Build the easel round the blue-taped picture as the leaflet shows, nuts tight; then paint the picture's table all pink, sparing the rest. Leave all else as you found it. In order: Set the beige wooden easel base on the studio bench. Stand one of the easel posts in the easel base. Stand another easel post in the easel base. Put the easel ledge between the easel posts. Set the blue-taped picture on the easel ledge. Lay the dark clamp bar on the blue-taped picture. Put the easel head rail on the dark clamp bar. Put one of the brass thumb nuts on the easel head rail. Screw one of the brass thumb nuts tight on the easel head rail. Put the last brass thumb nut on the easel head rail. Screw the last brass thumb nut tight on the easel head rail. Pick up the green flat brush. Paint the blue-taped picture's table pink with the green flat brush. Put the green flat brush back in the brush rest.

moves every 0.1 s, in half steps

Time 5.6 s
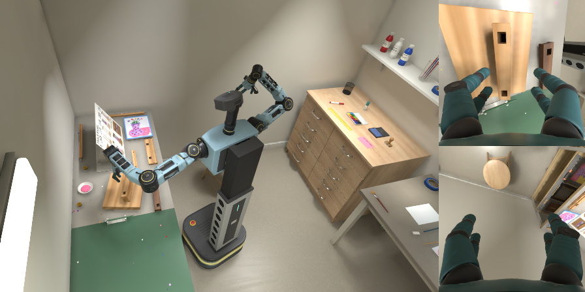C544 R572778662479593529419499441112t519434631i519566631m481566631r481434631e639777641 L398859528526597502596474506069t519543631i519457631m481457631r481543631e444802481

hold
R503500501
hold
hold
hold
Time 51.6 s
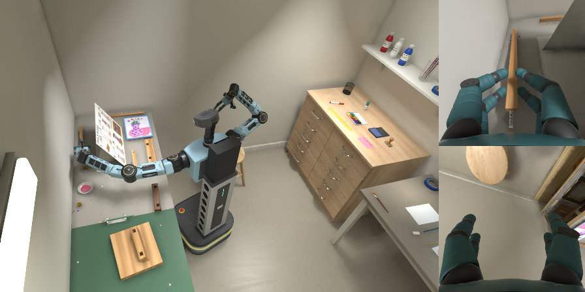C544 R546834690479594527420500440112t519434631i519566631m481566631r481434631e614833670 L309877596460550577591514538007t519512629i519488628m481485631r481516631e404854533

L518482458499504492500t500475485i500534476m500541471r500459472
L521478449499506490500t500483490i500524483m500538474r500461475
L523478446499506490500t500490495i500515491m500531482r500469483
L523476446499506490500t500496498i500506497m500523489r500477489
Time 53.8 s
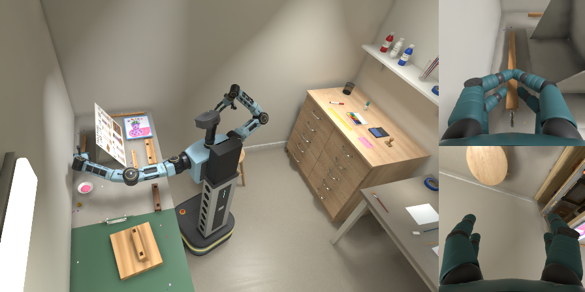C544 R547834688479594527420500439112t519434631i519566631m481566631r481434631e615833668 L318870574473556578595502531000t519505626i519495625m481486631r481515631e409850524

Lt500496498i500508496m500524489r500476489 B490499502
Lt500502501i500499501m500515494r500485494 B490499502
Lt500508504i500490505m500505499r500495499 B490500502
Li500490504 B490500503
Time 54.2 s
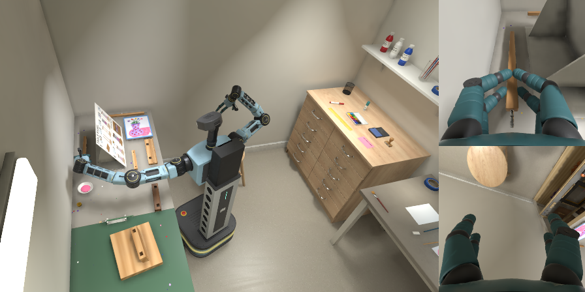C544 R549834684479594527421499439112t519434631i519566631m481566631r481434631e617833665 L321870569472556578595502532003t519510629i519491628m481485631r481516631e412850520

Lt500502502i500496502m500510497r500491497 B490500503
Lt500487494i500517491m500526487r500474487 B490500502
Lt500477486i500532479m500538475r500461475 B490500502
Lt500477485i500532477m500541471r500459471 B491499502
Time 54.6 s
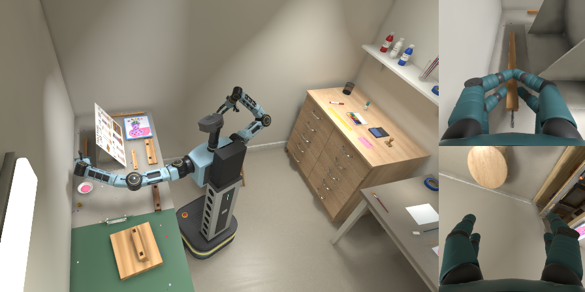C544 R551834681478594527421500438112t519434631i519566631m481566631r481434631e619833662 L324870564472556578594502533000t519505627i519495625m481486631r481516631e415850516

Lt500486491i500521486m500536477r500464477 B492499502
Lt500492496i500513493m500528485r500472485 B493500502
Lt500499499i500504498m500519491r500480491 B494500501
Lt500505502i500495502m500510496r500490496 B495500501
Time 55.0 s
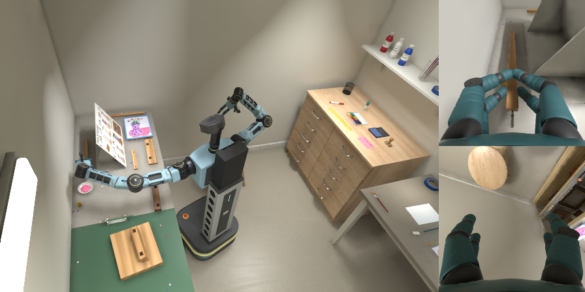C544 R552834679478594527422500438112t519434631i519566631m481566631r481434631e621833661 L326870561471556578594502533000t519507627i519495626m481485631r481516631e417850513

Lt500507503i500490504m500505498r500495498
B499500500
Lt500493497i500508496m500521491r500479491 B499500500
Lt500481489i500527483m500535479r500465479 B498500501
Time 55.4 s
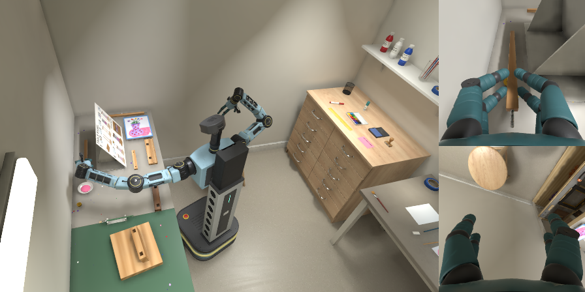C544 R553834679478594527422500438112t519434631i519566631m481566631r481434631e621833660 L326870561471556578594502533000t519508628i519492627m481486631r481516631e418850512

Lt500476485i500534476m500541471r500459472 B497500501
Lt500484490i500524483m500538474r500462475 B496500501
Lt500491495i500515491m500530483r500469483 B494500501
Lt500497499i500506497m500522490r500478490 B493500501
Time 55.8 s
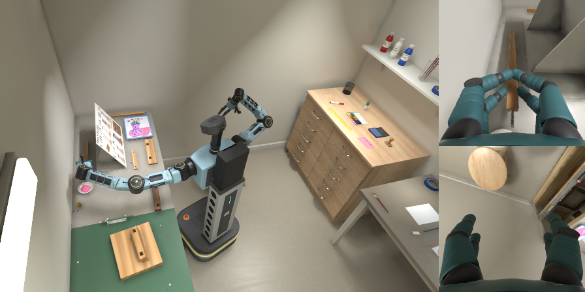C544 R554834677478594527422500438112t519434631i519566631m481566631r481434631e622833659 L327870558471556578594502534000t519505626i519495625m481486631r481516631e419850510

Lt500503502i500497501m500513495r500487495 B492500502
Lt500508503i500490504m500505498r500495498 B491500502
Lt500507503 B491500502
Lt500499500i500500501m500513495r500487495 B490499502
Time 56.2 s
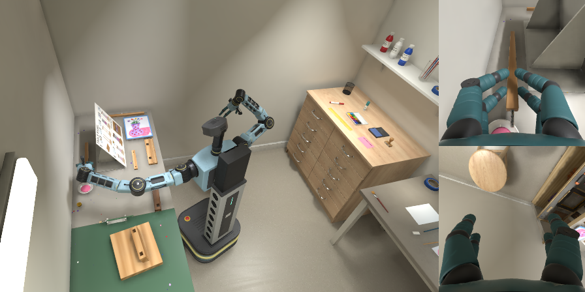C544 R555834674478594527422500437112t519434631i519566631m481566631r481434631e624833656 L330870554470556577594502534009t519512630i519487628m481485631r481517631e421850507

Lt500485493i500520490m500528485r500471486 B490499503
Lt500476485i500533477m500540472r500459473 B489500503
Lt500480487i500529478m500540471r500459472 B490500502
Lt500488493i500520487m500534479r500466480 B490500502
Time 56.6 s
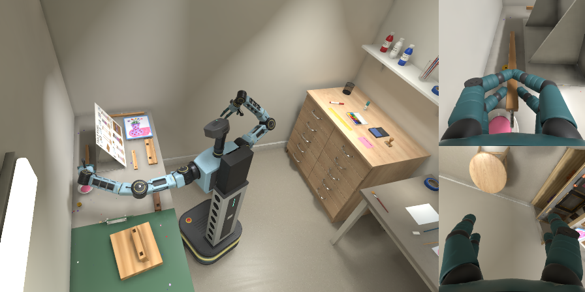C544 R558833671478594527423500437112t519434631i519566631m481566631r481434631e626833654 L333870549470556577594502535000t519505626i519495625m481486631r481515631e425850502

Lt500494497i500511494m500526486r500474487 B491500502
Lt500500501i500502499m500518493r500482493 B491500502
Lt500506503i500492503m500508497r500492497 B492500502
Lt500508503i500490503m500505498r500495498 B493500502
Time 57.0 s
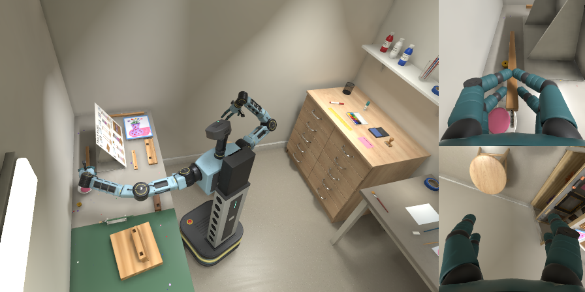C544 R559834668478594526423500436112t519434631i519566631m481566631r481434631e628833651 L335870545469556577593502536001t519509628i519492627m481485631r481516631e428850499

Lt500506502i500492503 B495500501
Lt500493496i500510495m500521490r500479491 B496499501
Lt500480489i500528484m500535479r500465480
Lt500476485i500534476m500541471r500459472
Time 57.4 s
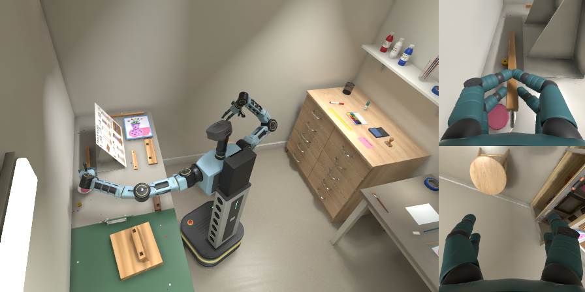C544 R560834667478594526423500436112t519434631i519566631m481566631r481434631e629833650 L337870544469556577593502536000t519506626i519495625m481486631r481516631e429850497

Lt500484491i500523484m500538475r500462476 B499500500
Lt500490495i500514491m500530483r500469483 B498500500
Lt500497499i500506497m500522490r500478490 B496500501
Lt500503502i500497502m500513495r500487495 B495500501
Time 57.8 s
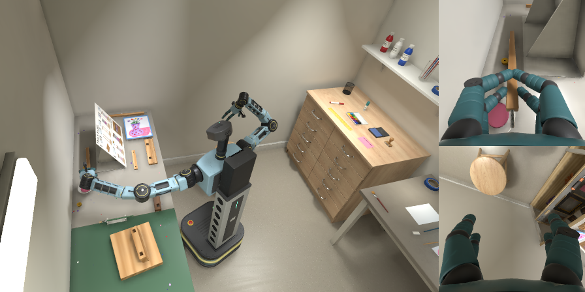C544 R560834666478594526423500436112t519434631i519566631m481566631r481434631e629833650 L337870542469556577593502536000t519506627i519495625m481486631r481516631e430850496

Lt500508503i500489504m500505498r500495498 B494500501
Lt500507503 B493500502
Lt500499500i500499500m500513495r500487495 B492500502
Lt500485493i500520489m500528485r500471486 B491500502
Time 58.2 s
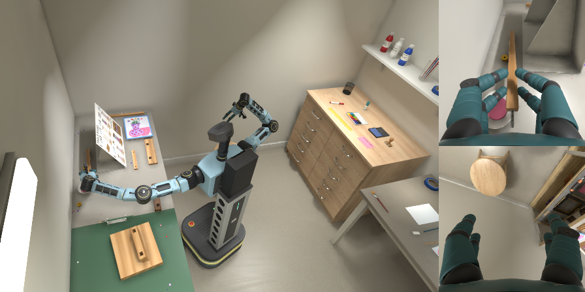C544 R562834664477594526424500435112t519434631i519566631m481566631r481434631e631833648 L339870539469556577593502536006t519511629i519488628m481485631r481517631e432850493

Lt500475485i500534477m500540472r500459473 B490500502
Li500530479m500540471r500459472 B489500503
Lt500487493i500519488m500534479r500466480 B489500502
Lt500493497i500511494m500526486r500474487 B490500502
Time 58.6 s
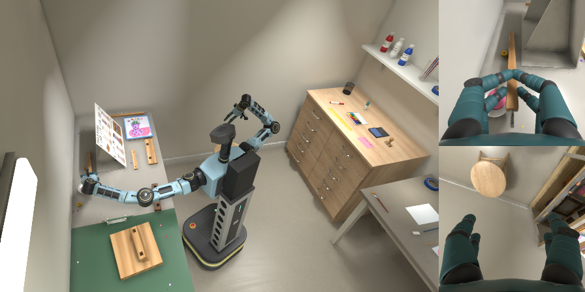C544 R564834660477594526424500435112t519434631i519566631m481566631r481434631e633833645 L342870534468556577593502537000t519505626i519495625m481486631r481515631e435850489

Lt500500501i500502500m500518493r500483493 B490499502
Lt500506503i500493504m500508498r500492498 B490499503
Lt500507503i500490504m500505498r500495498 B491500502
Lm500506498 B492500502
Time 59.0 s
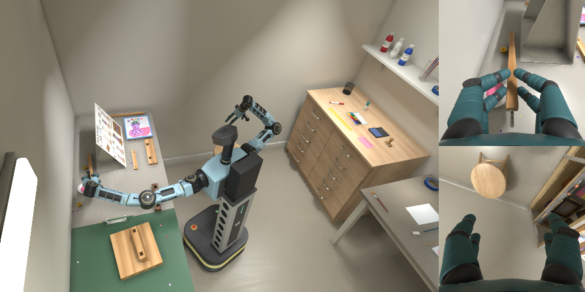C544 R566834658477594526425500434112t519434631i519566631m481566631r481434631e635833643 L345870530468556576593502538006t519511630i519489628m481485631r481517631e438850485

Lt500492496i500510495m500521490r500479491 B493500502
Lt500480489i500528483m500535479r500465480 B494500502
Lt500476485i500534476m500541471r500459472 B495500501
Lt500484490i500524483m500538475r500462475 B496500500
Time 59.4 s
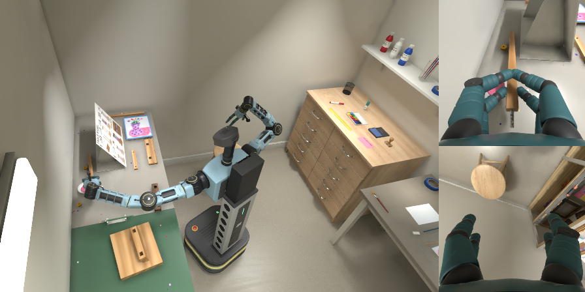C544 R567834656477594526425500434112t519434631i519566631m481566631r481434631e636833641 L347870527467556576592502538000t519505626i519495625m481486631r481515631e440850483

Lt500491495i500515491m500531483r500469483
Lt500497499i500506497m500522490r500478490
Lt500503502i500497501m500513495r500487495 B499500501
Lt500508503i500490504m500505498r500495498 B497500501
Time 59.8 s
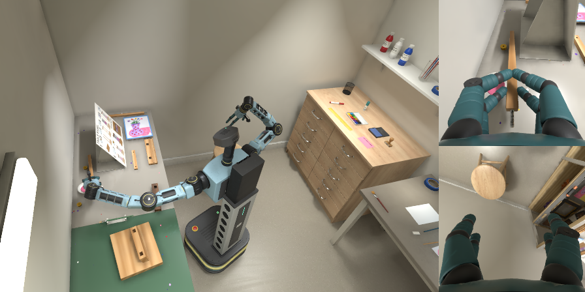C544 R567834656477594526425500434112t519434631i519566631m481566631r481434631e637833640 L347870526467556576592502538000t519507628i519493626m481485631r481516631e441850482

B496500501
Lt500502501i500497502m500509497r500491497 B495500501
Lt500487494i500517491m500526487r500474488 B494500502
Lt500477487i500532479m500538475r500461476 B492499502
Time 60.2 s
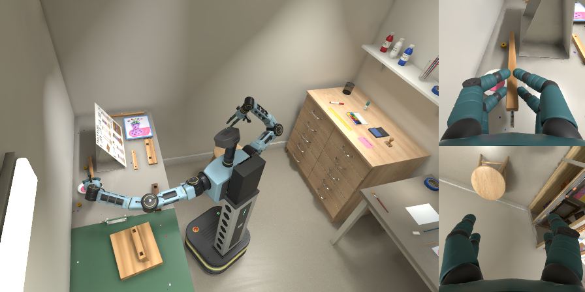C544 R568834654477594526425500434112t519434631i519566631m481566631r481434631e638833639 L349870524467556576592502539000t519506627i519494626m481486631r481516631e443850480

Lt500477486i500532477m500541471r500459472 B491499502
Lt500486492i500521486m500536477r500464478 B491500502
Lt500492496i500513493m500528485r500472485 B490500502
Lt500498499i500504498m500520491r500481491 B490500502
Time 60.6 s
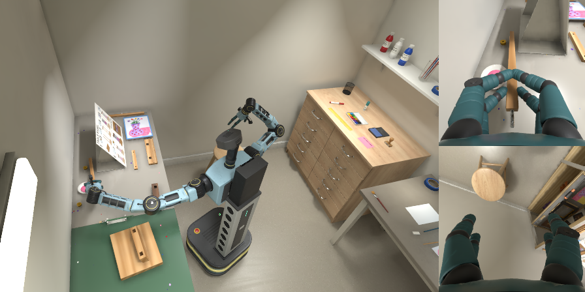C544 R571834651477594525426500433112t519434631i519566631m481566631r481434631e640833637 L352870519466556576592502539000t519506627i519495626m481486631r481515631e446850477

Lt500505502i500495502m500510496r500490496 B490500502
Lt500507503i500490504m500505498r500495498 B490500502
B489500503
Lt500495499i500506498m500518493r500482493 B490500503
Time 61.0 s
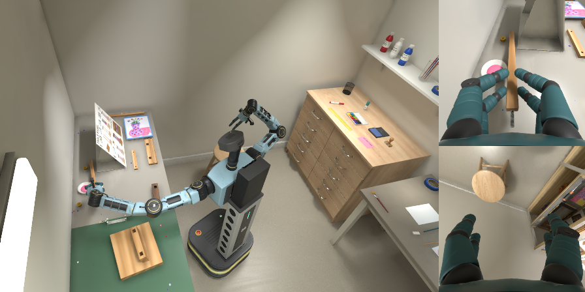C544 R573834648476594525426500433112t519434631i519566631m481566631r481434631e642833634 L355870514466556576592502540009t519512630i519487629m481485631r481517631e449850473

Lt500482491i500524486m500532482r500467482 B491499502
Lt500476485i500534475m500541471r500459472 B492499502
Lt500483488i500526481m500539473r500460473 B492500502
Lt500489493i500517489m500532481r500468481 B494500501
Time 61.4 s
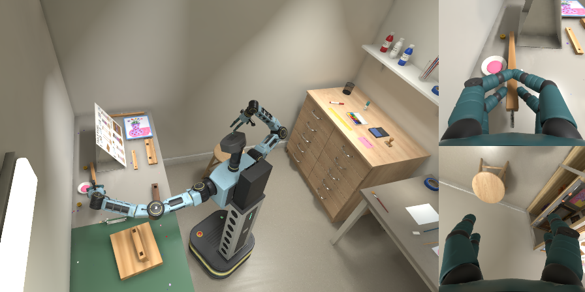C544 R575834645476594525426499432112t519434631i519566631m481566631r481434631e644833632 L358870511465556575592502540000t519505626i519495625m481486631r481515631e452850469

Lt500496497i500508495m500524488r500476488 B495500501
Lt500502501i500499500m500515494r500485494 B496500501
Lt500508503i500490504m500505498r500495498
Lt500507503i500490504
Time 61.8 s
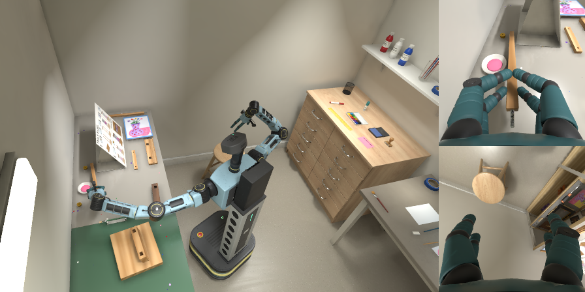C544 R576834644476594525427500432112t519434631i519566631m481566631r481434631e645833631 L359870509465556575591502540003t519510628i519491627m481485631r481517631e453850468

Lt500503502i500494503m500508498r500492498 B499500500
Lt500488495i500515493m500524489r500476489 B497500501
Lt500477488i500531481m500537477r500462477 B494500501
Lt500477486i500533477m500541471r500459472 B492500502
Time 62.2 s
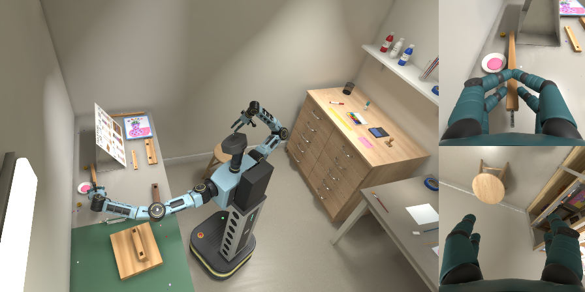C544 R576834643476594525427500432112t519434631i519566631m481566631r481434631e646833630 L360870508465556575591502541000t519505627i519495626m481486631r481515631e454850467

Lt500485491i500522485m500536476r500463477 B491500502
Lt500492495i500514491m500529483r500471484 B491500502
Lt500498499i500505497m500520490r500480491 B491499502
Lt500504502i500496502m500511496r500489496 B491499502
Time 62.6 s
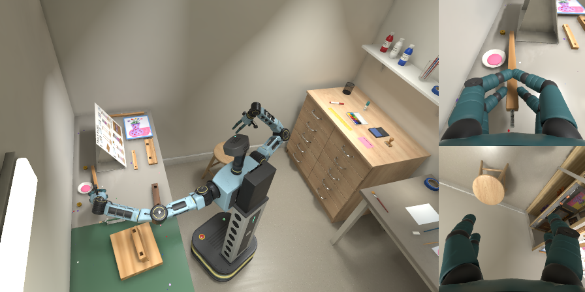C544 R578834640476594525427500431112t519434631i519566631m481566631r481434631e648833628 L363870504465556575591502541000t519506627i519495626m481486631r481516631e457850463

Lt500507503i500490504m500505498r500495498 B491500502
B492500502
Lt500497498i500504498m500516493r500484493 B493500502
Lt500484492i500523487m500531483r500468483 B495500501
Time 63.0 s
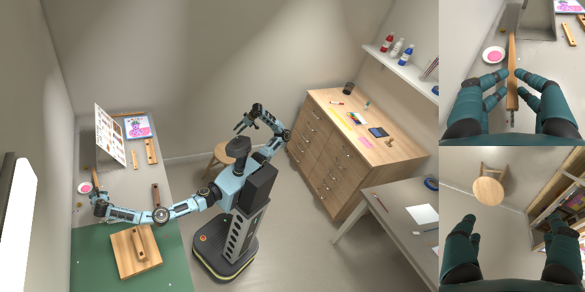C544 R580834638476594525428500431112t519434631i519566631m481566631r481434631e650833626 L365870500464556575591502542003t519509628i519490628m481485631r481516631e460850460

Lt500475485i500534475m500541471r500458472
Lt500481488i500527480r500459472
Lt500488493i500519488m500534479r500466480
Lt500494497i500510494m500527486r500474487
